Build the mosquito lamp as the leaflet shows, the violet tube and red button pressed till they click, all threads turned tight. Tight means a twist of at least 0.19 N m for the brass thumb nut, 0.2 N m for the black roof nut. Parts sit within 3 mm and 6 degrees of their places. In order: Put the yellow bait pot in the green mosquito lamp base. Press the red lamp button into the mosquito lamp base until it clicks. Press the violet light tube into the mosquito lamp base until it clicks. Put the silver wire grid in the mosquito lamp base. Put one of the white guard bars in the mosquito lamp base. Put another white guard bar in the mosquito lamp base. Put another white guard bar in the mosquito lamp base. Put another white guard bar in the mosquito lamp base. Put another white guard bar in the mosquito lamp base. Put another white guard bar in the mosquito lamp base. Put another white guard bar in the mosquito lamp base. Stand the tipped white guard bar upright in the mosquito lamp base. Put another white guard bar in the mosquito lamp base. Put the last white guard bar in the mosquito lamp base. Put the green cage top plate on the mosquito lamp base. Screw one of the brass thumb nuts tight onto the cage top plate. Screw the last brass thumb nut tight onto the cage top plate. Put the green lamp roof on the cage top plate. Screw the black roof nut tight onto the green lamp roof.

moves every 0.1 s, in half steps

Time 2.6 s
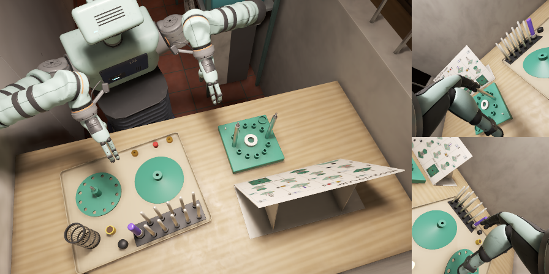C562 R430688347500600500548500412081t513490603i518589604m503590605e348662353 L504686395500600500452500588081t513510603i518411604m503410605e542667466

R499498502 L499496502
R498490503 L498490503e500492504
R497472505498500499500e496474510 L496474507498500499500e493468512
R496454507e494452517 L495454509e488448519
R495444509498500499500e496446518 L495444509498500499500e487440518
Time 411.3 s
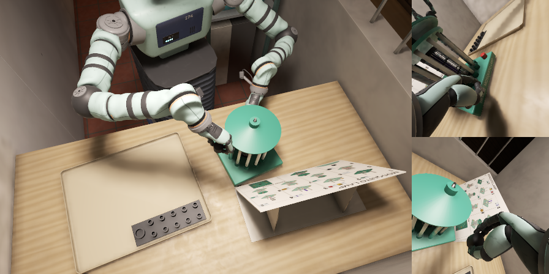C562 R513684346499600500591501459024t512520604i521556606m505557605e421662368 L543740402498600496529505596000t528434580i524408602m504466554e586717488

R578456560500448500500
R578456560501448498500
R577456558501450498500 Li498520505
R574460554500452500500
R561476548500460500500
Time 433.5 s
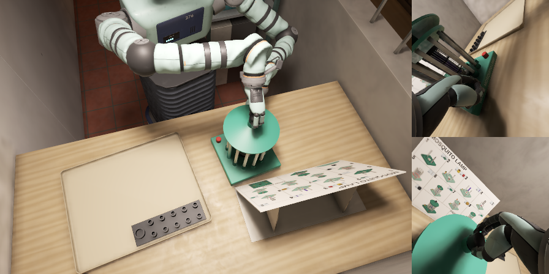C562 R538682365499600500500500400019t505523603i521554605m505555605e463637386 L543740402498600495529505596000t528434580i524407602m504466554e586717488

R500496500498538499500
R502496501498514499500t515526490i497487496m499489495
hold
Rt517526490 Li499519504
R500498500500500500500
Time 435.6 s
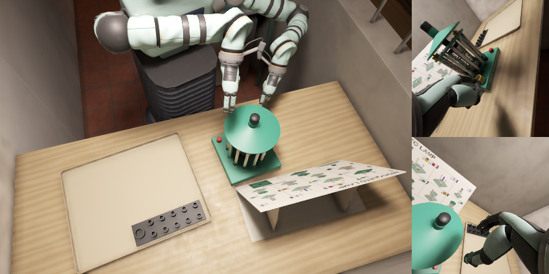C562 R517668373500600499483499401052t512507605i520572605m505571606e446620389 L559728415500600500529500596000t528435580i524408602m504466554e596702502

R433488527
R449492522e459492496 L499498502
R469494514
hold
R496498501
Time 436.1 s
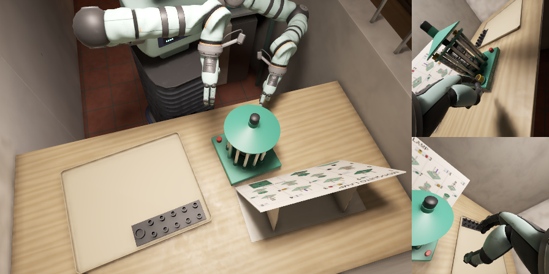C562 R506666378500600500483500401053t512507605i520572605m505572605e436616389 L559728415500600500529500596000t528435580i524408602m504466554e596702502

hold
hold
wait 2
R495498502
hold
hold
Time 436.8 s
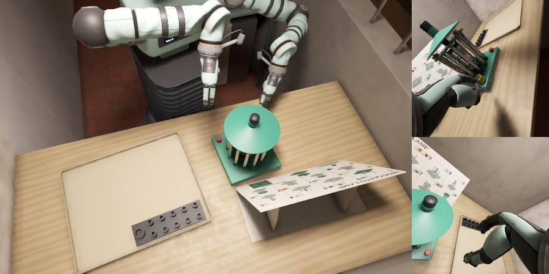C562 R505667378499600500483500401053t512507605i520572605m505572605e436616389 L559728415500600500529500596000t528435580i524408602m504466554e596702502

hold
hold
hold
hold
hold
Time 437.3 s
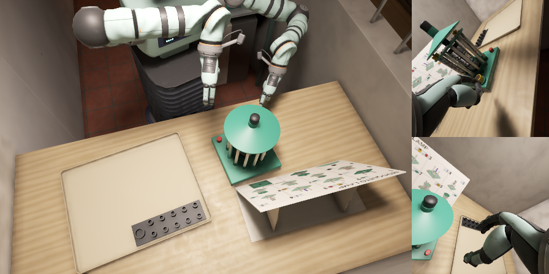C562 R505667378499600500483500401053t512507605i520572605m505572605e436616389 L559728415500600500529500596000t528435580i524408602m504466554e596702502

hold
hold
hold
hold
hold
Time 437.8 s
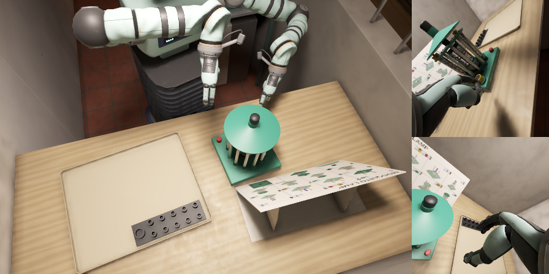C562 R505667378499600500483500401053t512507605i520572605m505572605e436616389 L559728415500600500529500596000t528435580i524408602m504466554e596702502

done
